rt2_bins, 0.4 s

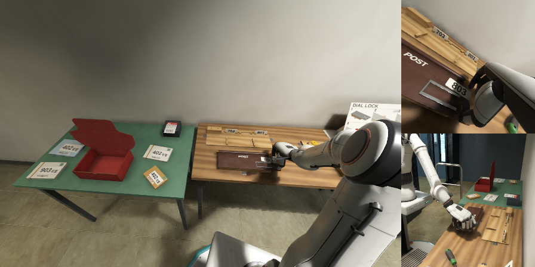R 656 -42 13, 9 2 -100, 97 21 9, 24, tips 23 35 155, 24 98 157, 9 62 105, -14 57 94, -31 56 84. Base. Camera 19 185 742, 67 25 -69, 35 -94 0

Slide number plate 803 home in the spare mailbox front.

0 124 128 134 129 127 123 223 129 132 128 128 123 128 128 129 128 128 128 128 128 128 128 128 128 128
